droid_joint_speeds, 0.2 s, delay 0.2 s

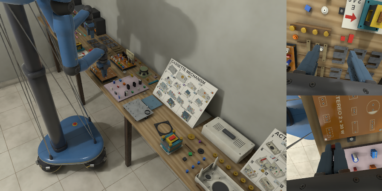R joints -29 -10 101 0 -92 118, 338 -76 62, 0 -1 -100, 100 2 0, 8. L joints 23 8 103 0 -111 -23, 445 369 181, 0 0 -100, 0 100 0, 60. Torso joints 845. Base. Camera -253 -1360 1068, 46 60 -65, 82 -58 4

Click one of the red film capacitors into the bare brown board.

[-0.50, 0.49, -0.54, 0.00, 0.05, 0.50, 1.00, 0.00, 0.00, 0.00, 0.00, 0.00, 0.00, 0.37, 0.000, 0.000, 0.000, 0.00]
